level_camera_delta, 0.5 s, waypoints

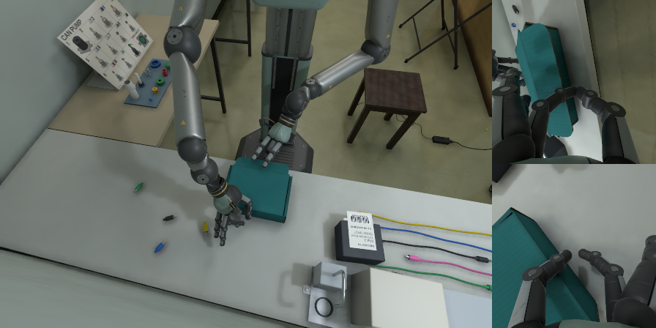R -38 782 260, 44 84 -31, -74 14 -66, 9, tips 0 -12 144, 23 102 129, 0 15 147, -23 103 129. L 50 791 494, -44 69 -58, 42 72 55, 0, tips 0 11 143, 23 -86 141, 0 -2 144, -23 -80 144. Base. Camera 837, -4 86 52, 100 4 0

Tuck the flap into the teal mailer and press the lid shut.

R501503503500500500508t500492502i500499500m500500500r500499501 L493467468500498500500t500500500i500497497m500496501r500491495 B500500500
